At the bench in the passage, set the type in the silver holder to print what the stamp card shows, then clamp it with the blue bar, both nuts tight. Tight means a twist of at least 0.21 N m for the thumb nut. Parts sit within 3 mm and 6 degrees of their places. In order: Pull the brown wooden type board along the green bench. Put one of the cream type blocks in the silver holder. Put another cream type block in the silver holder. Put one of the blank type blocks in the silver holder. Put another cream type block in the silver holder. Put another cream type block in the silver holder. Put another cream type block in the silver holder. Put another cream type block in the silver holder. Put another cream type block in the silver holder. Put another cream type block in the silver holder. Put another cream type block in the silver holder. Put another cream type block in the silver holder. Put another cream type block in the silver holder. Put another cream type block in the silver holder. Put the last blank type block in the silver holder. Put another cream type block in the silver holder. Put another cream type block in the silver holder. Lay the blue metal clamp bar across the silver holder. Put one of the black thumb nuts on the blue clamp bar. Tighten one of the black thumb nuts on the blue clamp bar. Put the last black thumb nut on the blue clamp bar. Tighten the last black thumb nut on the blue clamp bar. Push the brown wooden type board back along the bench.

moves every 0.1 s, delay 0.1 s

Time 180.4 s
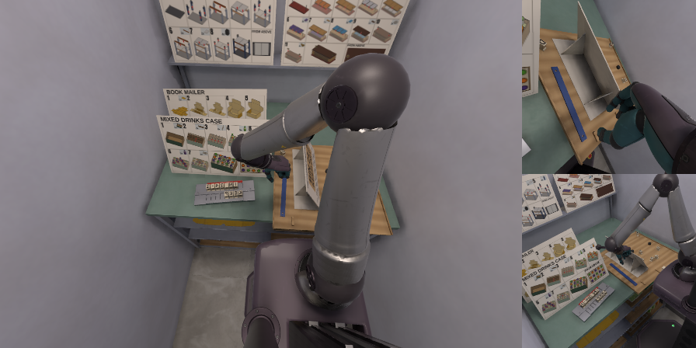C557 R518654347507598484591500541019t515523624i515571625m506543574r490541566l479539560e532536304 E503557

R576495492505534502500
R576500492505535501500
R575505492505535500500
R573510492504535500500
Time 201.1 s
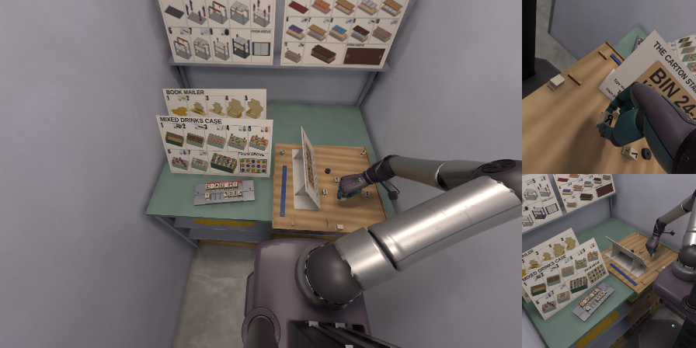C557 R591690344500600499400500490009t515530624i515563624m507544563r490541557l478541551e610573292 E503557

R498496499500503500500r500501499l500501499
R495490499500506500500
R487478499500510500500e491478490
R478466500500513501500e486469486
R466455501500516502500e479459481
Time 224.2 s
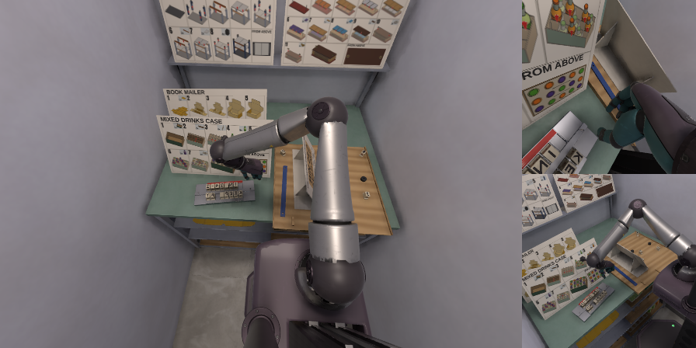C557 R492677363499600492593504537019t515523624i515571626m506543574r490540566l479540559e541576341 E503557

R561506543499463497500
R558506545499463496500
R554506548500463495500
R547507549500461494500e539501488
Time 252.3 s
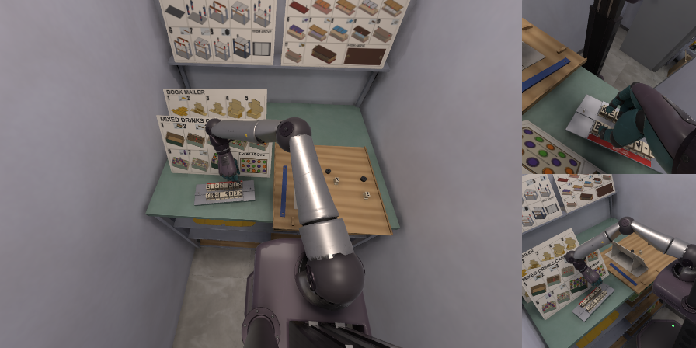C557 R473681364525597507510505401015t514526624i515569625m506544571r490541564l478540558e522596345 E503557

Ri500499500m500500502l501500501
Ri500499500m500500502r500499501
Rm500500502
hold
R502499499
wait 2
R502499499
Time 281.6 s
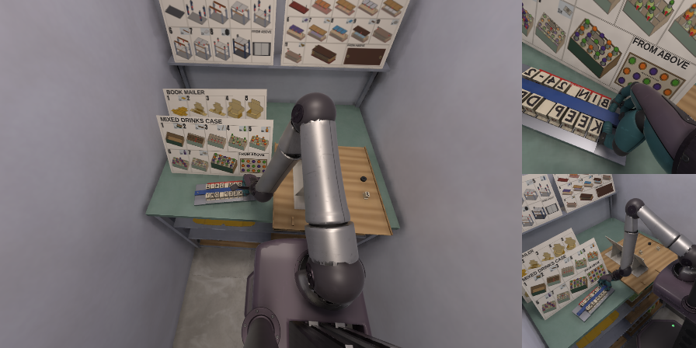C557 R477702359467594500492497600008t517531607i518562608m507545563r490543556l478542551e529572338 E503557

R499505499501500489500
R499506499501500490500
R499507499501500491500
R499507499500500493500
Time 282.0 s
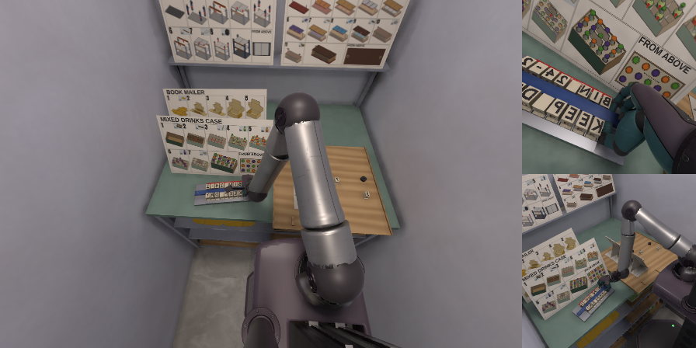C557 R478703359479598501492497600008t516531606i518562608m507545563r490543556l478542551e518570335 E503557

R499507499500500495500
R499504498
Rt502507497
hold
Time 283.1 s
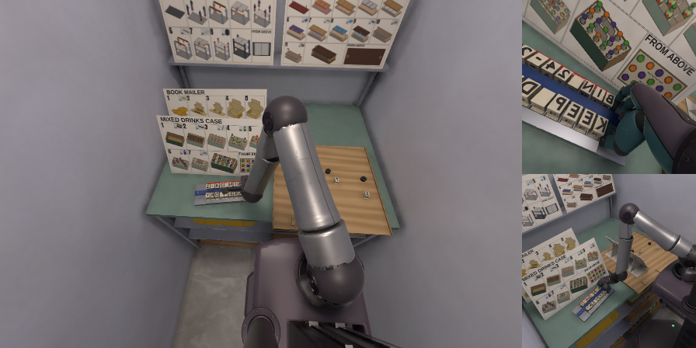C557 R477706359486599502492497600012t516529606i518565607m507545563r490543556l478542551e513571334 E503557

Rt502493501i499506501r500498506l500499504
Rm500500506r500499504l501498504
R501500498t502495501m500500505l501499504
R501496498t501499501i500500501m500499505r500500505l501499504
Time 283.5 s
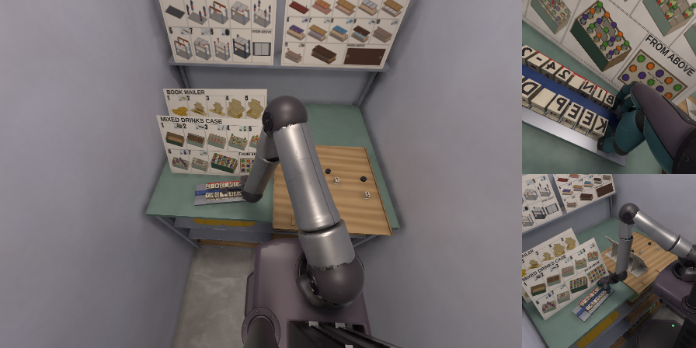C557 R477706359486599502491497600019t516523605i517570607m507544570r490540562l478539556e513571333 E503557

R501488498t501504500i501495499m500499501r500500502l500501502
R500478498t501509498i501492497m500500497r500501498l500501498
R501468499t501509498i501492497m500500497r500500497l501500497
R501460499t500498501i499504502m500500502r500500502l500500501
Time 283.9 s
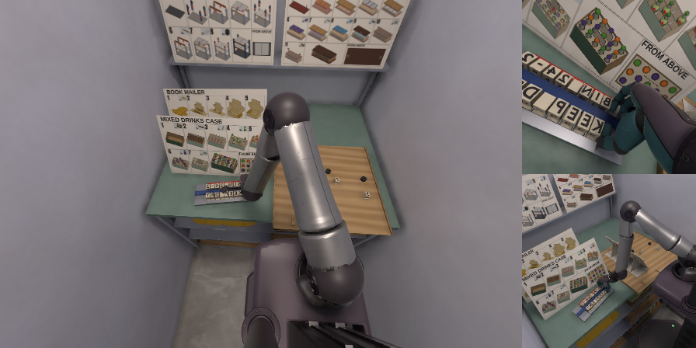C557 R477701359486599501492497600011t517528605i518564605m507544571r490541562l478540557e513567331 E503557

R501461499m500500502r500500504l500500502
R501469499i499506502m499500503l500500502
R501481499l500500501
Rm500500501
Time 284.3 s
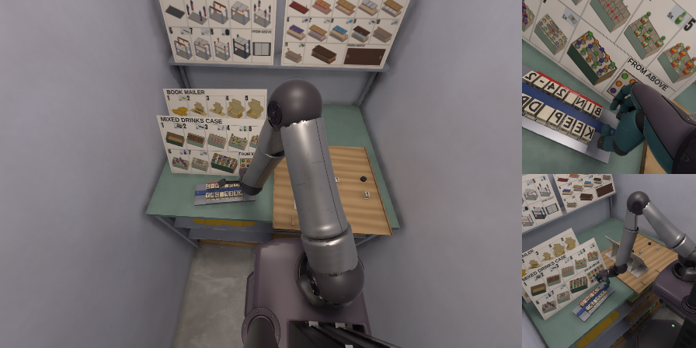C557 R477689359486599502491497600017t517525607i517569608m506543574r490540566l479539559e515556323 E503557

R501496499
hold
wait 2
Rt500499501i500501502m500500501
Rt501494509i500508511m499501512
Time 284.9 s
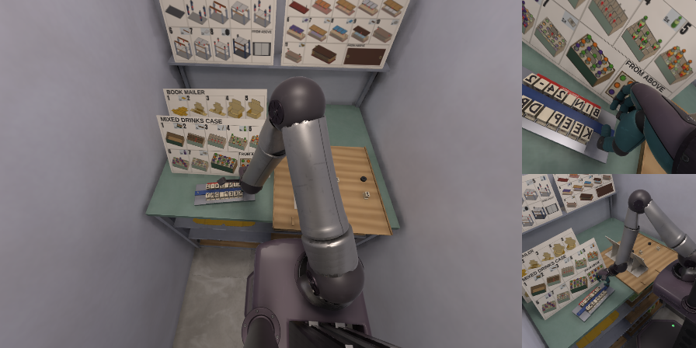C557 R477687359486599501492497600017t517525607i517569608m506543574r490541566l478539559e515554321 E503557

Rt502482516i502522517m498511532
Rt499474516i502530513m499540546
Rt500474508i505525504m501559536
Rt498481500i506513499m502550517
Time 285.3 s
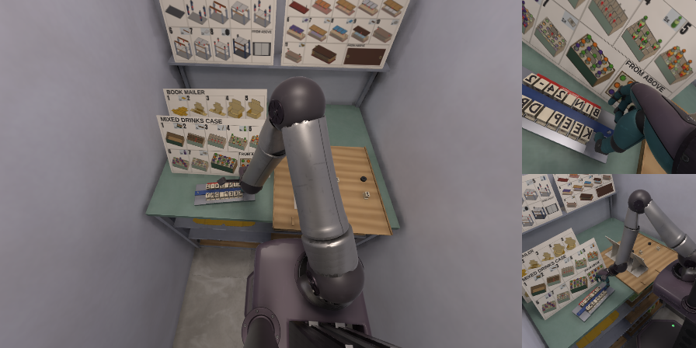C557 R477687359486599501492497600052t518507623i518593625m505555608r490541566l478539559e515554321 E503557

Rt498490498m501522502
Rm500509500
Rm500504500
hold
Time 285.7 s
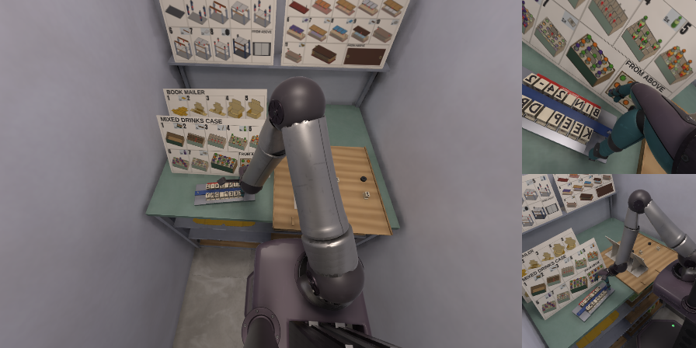C557 R477687359486599501492497600096t516489623i524605624m506603625r490541566l478539559e515554321 E503557

hold
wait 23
R505495500500501500500t500514501i500487501m500491500
R510489501500502500500t500516501i500484501m500488500
R521479503501504500500t500514501i500487501m500489500
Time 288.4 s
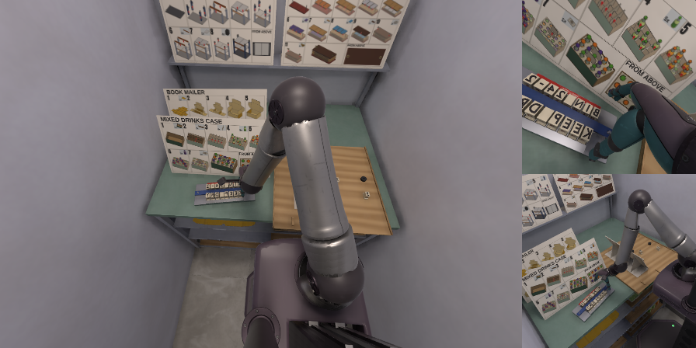C557 R478687359486599501492498600096t515491624i524602625m506604626r490541566l478539559e515553321 E503557

R532469504501505500500t500512500i500488500m500489500
R544459506501506499500t499513500i500488500m500488500
R553452508500506499500t500513500i500490500m500488500
R558450510500506499500t500511500i500488500m500488500
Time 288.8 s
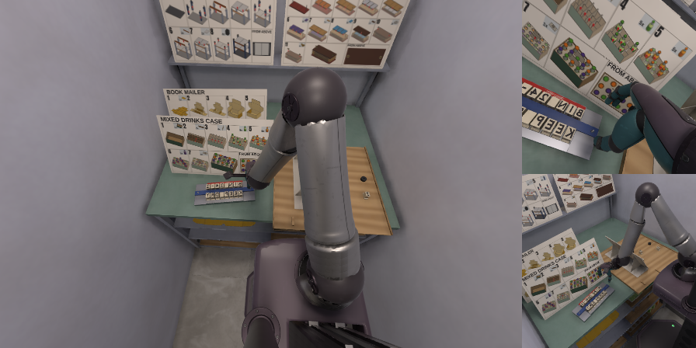C557 R487678361486599503497497600060t515510625i524583626m506588626r490541566l478539559e522545314 E503557

R562451511499506499500t500508500i500495500m500488500
R565455513498506499500t500502500i500494500m500494500
R567459515498506499500t500502500m500494500
R571466517497506499500t500503499i500496499m500498499
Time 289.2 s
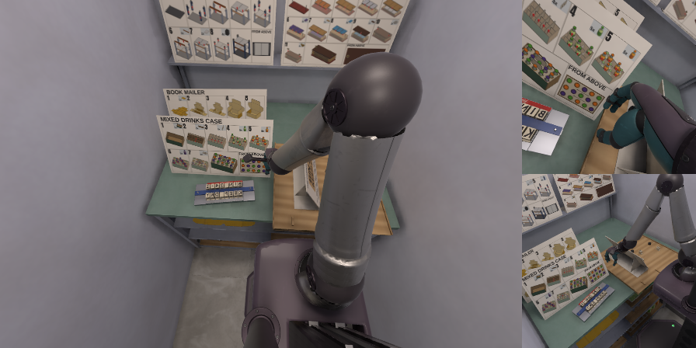C557 R508661365488599503505497600038t515521625i524573626m506574626r490541566l478539559e532533297 E503557

R573473519496506498500t500502500i500499500m500498500
R576485521496506498500m500499500
R576497522496506498500i500501500
R575512522496507497500
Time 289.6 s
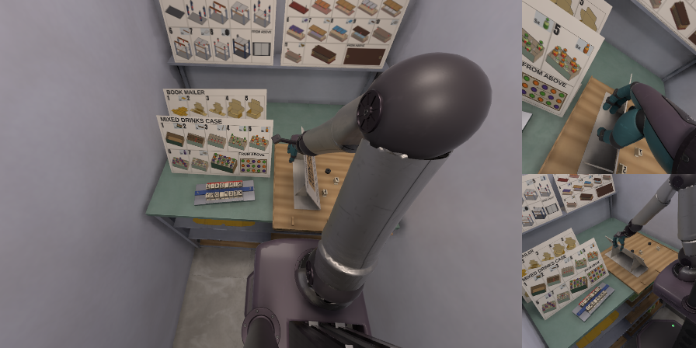C557 R533651373489599500512501599033t515523624i524570626m506572625r490541566l478539559e539530290 E503557

R572523522497506497500
R567535520499506496500
R563543517501506496500
R558550515503505496500
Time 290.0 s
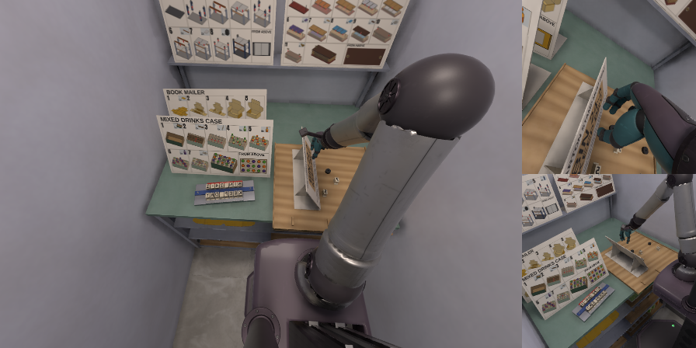C557 R558658380493600496519505598033t515523625i524571625m506571625r490541566l478539559e551535301 E503557

R553554513504505495500
R545555510504505496500e561547525
R536553508504504496500e553547520
R525546505503504497500e543543516
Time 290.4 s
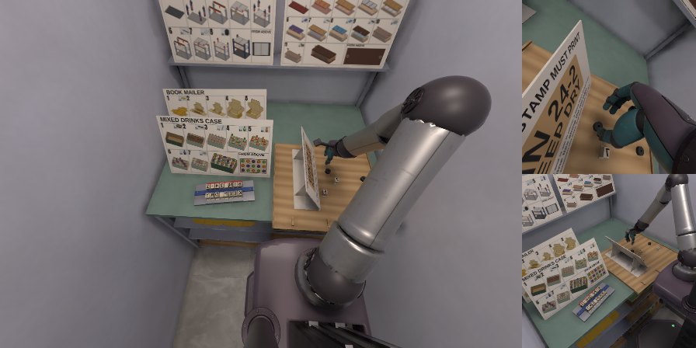C557 R577676386498600499525501597033t515523625i524571625m506571625r490541566l478539559e571549312 E503557

R517538503503503497500e531536513
R509527502
R504518500
R501509500501501500500
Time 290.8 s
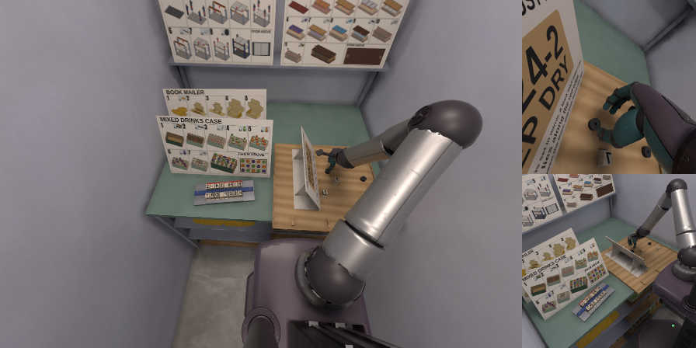C557 R585691388501600502529498596033t515523625i524571625m506571625r490541566l478539559e584562317 E503557

hold
R500500499
hold
hold
hold
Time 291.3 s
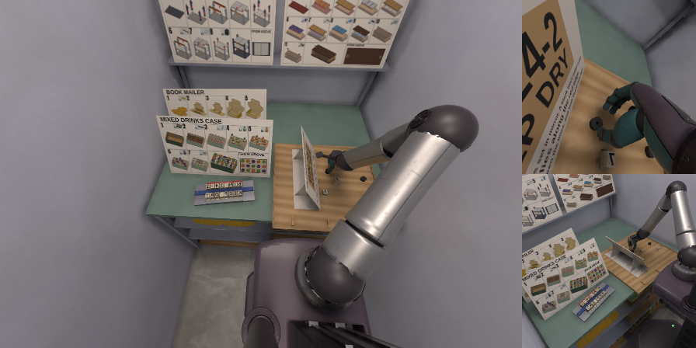C557 R585693388501600503530497595033t515523625i524571625m506571625r490541566l478539559e585565318 E503557

hold
R499499499
hold
hold
R499500499
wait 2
R500508499
R501516498
R501522498
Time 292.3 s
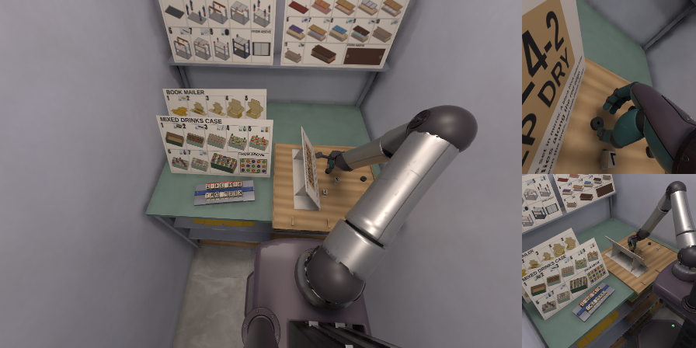C557 R585694388501600503530497595033t515523625i524571625m506571625r490541566l478539559e586565318 E503557

R501522498
R500518499500500499500
R500513499
R500507499
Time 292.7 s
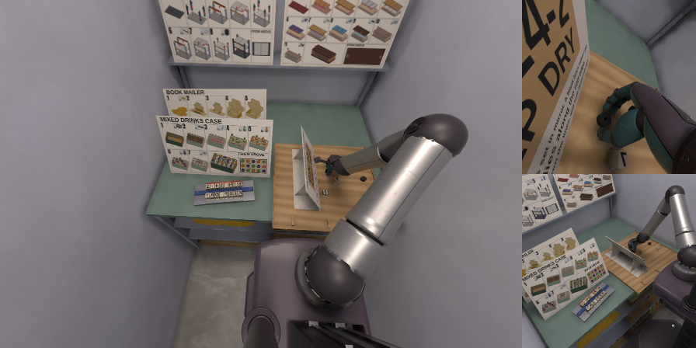C557 R585702388501600503530497595033t515523625i524571625m506571625r490541566l478539559e589572320 E503557

R500503499
Rt500506500i500495500m500495500
Ri500490500
Ri500496500m500495500
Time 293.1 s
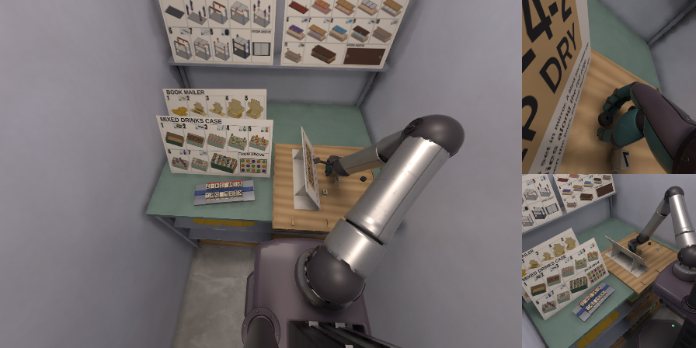C557 R586703388501600503530497595030t515524625i524568625m506568625r490541566l478539559e589573321 E503557

Rt500507499i500495500m500495500
R500502500t500507499m500495500
hold
Rt500507499m500498499
Rt501516496i499495498m500495497r500500498l501500498
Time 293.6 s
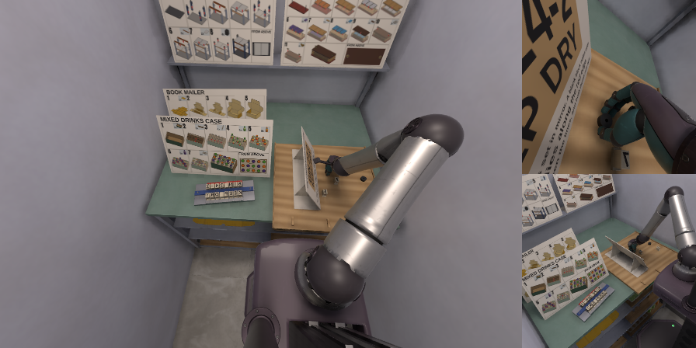C557 R585703388501600502530497595023t515525625i524562625m506563626r490541566l478539559e589573322 E503557

Rt502524493i498491497m500491496r500500497
Rt503525492i498491497m500490496l501501497
R500501499t503525492i498490497m500489496r500500497
R500497499r500500497l500500498
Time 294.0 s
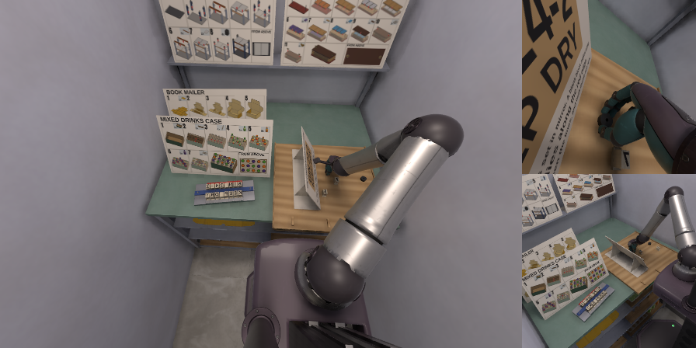C557 R585703388501600502530497595020t515528624i524561625m506563625r490540563l479540556e589573322 E503557

R500492499t502524492r500500497l500500498
R500484500i498489496m499488495r500500497l500500498
R500477499
R500475499t502522493r500501497l500501498
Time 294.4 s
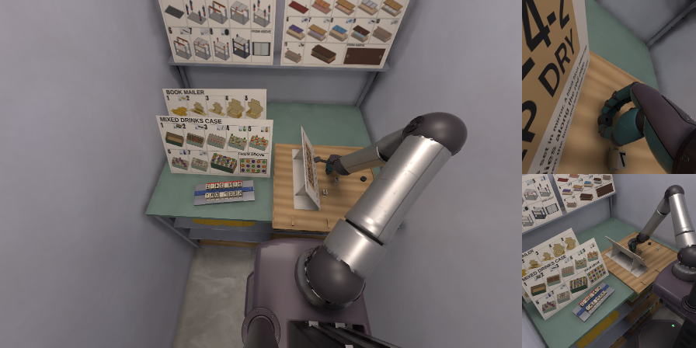C557 R585700388501600503530497595019t515528624i524562625m506563625r490540559l479540554e588571320 E503557

R500477499
R500485499
Rm500489495r499501499l500501498
hold
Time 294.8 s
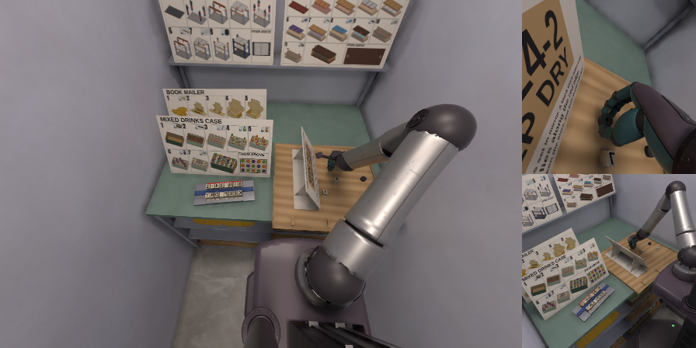C557 R586693388501600503530497595019t515528624i523561625m506563625r490541557l478541552e585564318 E503557

hold
R500493499t502522493i499490496r500501499
R499486499500498500500
R496473498500496500500
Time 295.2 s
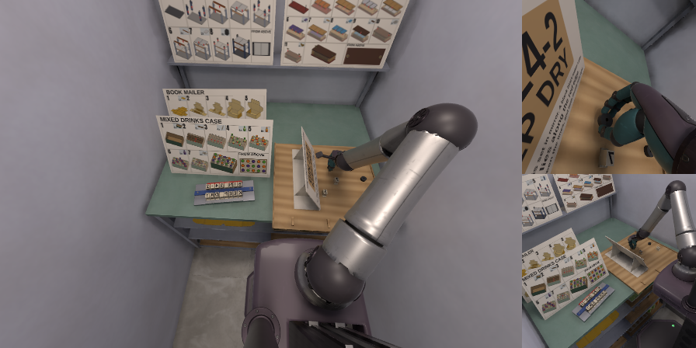C557 R585692387501600503530497595019t515528624i524561625m506563625r490542556l478542551e584564318 E503557

R491461497500494500500
R481449495501492500500
R470442493501490501500t502523492m500488495
R459441490501487501500
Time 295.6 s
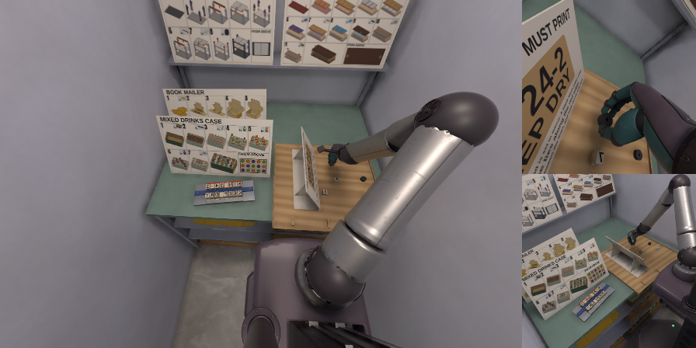C557 R581678387501600504522496597019t515528624i524561625m506563625r490543556l478542550e580554312 E503557

R450444488500486501500
R443451486500485501500
R437457486500484501500
R434465485500483501500
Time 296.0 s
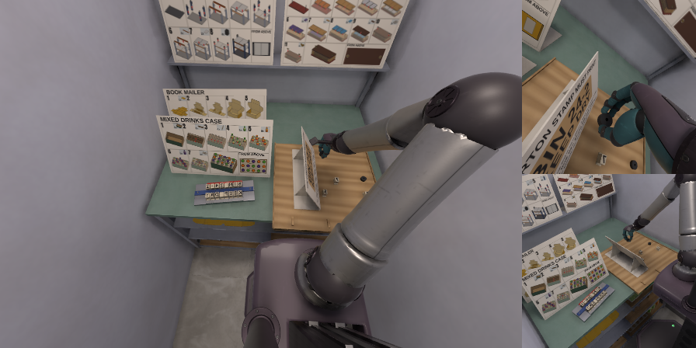C557 R564659383500600504506496600019t515528624i525561625m507563625r490543556l478542550e568540300 E503557

R431470485500482501500
R429477484500481501500
R428482484500480501500
R426490485500479501500
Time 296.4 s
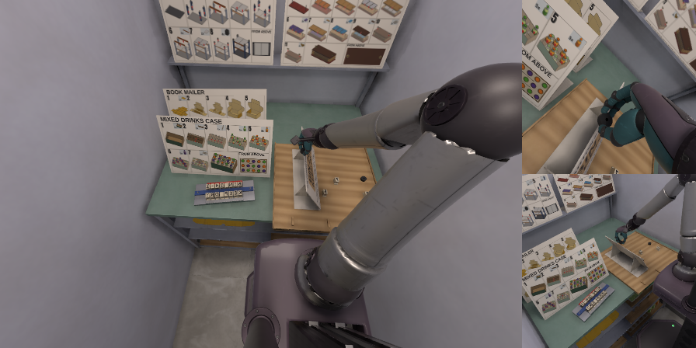C557 R540649378498600504484495599019t515528624i525561625m507563625r490543556l478542550e559533292 E503557

R426496486500478501500
R426504486499476501500
R426509486499476501500
R426513486500477501500t503523493
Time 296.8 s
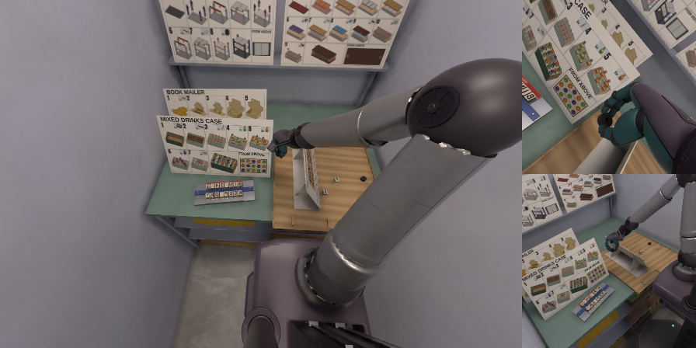C557 R514648373497600503457496590019t515528624i525561625m507563625r490543556l478542550e554532292 E503557

R427516486500478501500
R427519486500480501500
R428520486500482500500
R428520485500484500500
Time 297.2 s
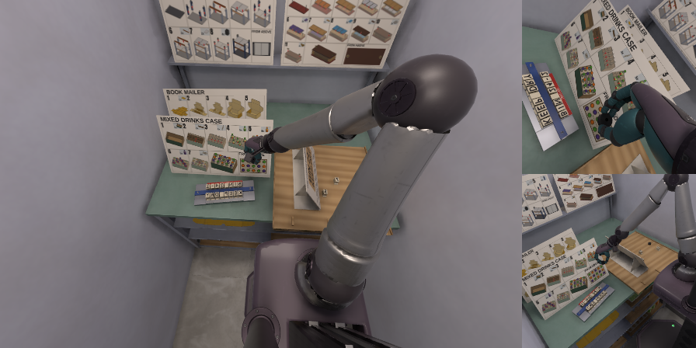C557 R487654368496600501435496576019t516528625i525561625m507563625r490543556l478542550e549536303 E503557

R428520484500485501500
R429520484500487501500
R429521484501488501500t503522493i498491497m499489495
R430523484501489500500
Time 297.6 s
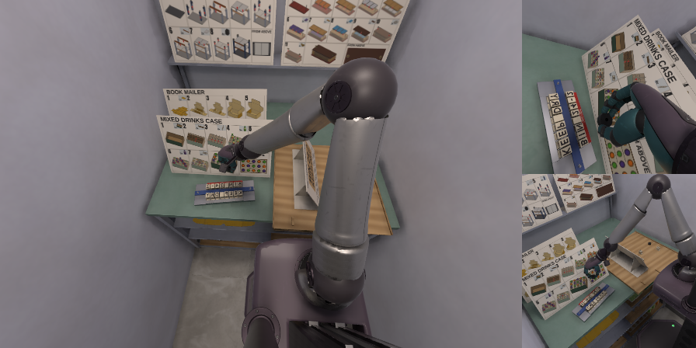C557 R462662363495600500423496564019t516528625i525561625m507563625r490543556l478542550e535542313 E503557

R431526484501490501500
R434530485500491501500
R438535485500492501500
R448539487500493501500
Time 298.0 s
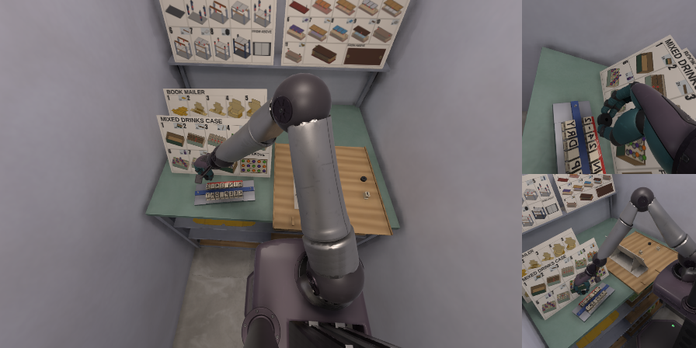C557 R438672357495600500416496553019t516528625i525561625m506562625r490543556l478542550e517551319 E503557

R460541489501494501500
R475538493501496501500t501523492i498490497
R485533496501497500500e487532517
R493525497e494525514
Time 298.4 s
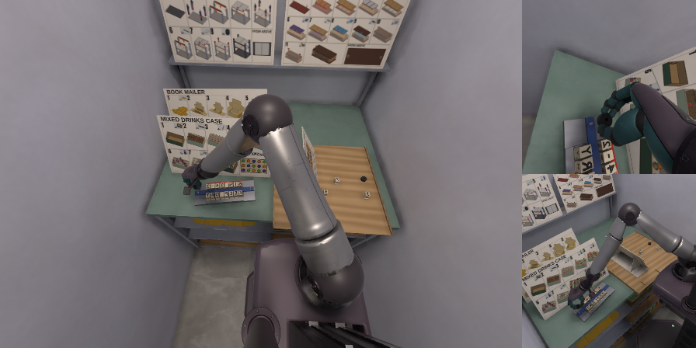C557 R424686354495600499412496547019t516528624i525561625m506563625r490543556l478542550e503564324 E503557

R498517499500499500500e498517511
Re499509506
hold
hold
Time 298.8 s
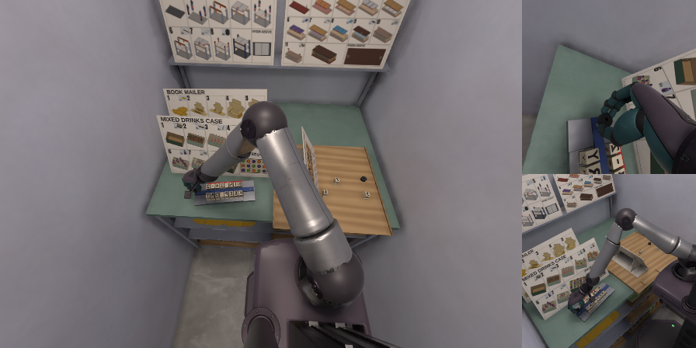C557 R423692354495600499411496546019t516529624i525562625m506563625r490543556l478542550e502571328 E503557

hold
hold
hold
R502499499
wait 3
R502504499
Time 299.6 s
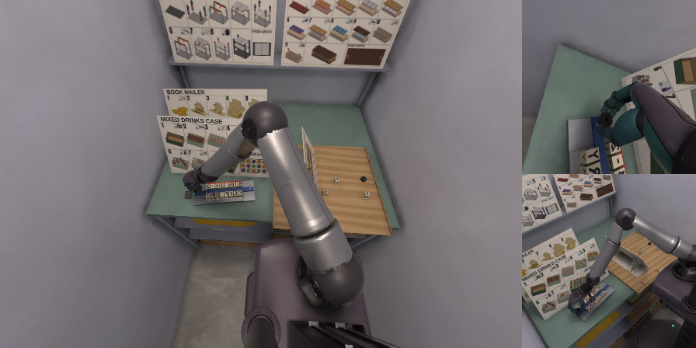C557 R423692354495600499411496546019t516529624i525562625m506563625r490543556l478542550e502571328 E503557

R503508499501500500500
R503510499
R502509499
R501507499
